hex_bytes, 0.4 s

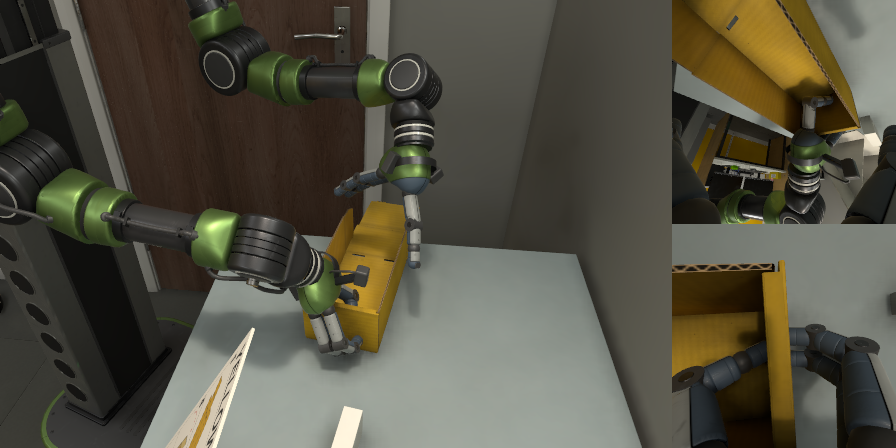R 18 640 540, 44 87 -24, -28 -12 -95, 4, tips 0 -17 128, 12 5 130, -12 4 130. L 51 532 680, -43 88 -21, 48 3 -87, 126, tips 0 103 127, 12 -102 129, -12 -101 129. Base. Camera 1476, -1 61 80, 100 1 0

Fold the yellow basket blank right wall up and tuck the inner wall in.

80F7FB7EA8078027F6FA28007AF82780084F83080083F82D800800800800800800000800800800800800800800800800800800800
